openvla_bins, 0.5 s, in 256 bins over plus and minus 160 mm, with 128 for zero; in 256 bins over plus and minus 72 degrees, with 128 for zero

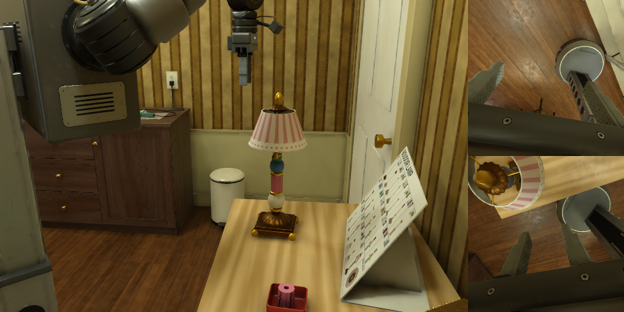R 31 -202 1067, 1 95 30, -22 30 -93, 43. L -405 -342 1383, 1 95 30, 59 24 -77, 110. Base. Camera 1364, -1 -95 -31

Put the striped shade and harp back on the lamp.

done
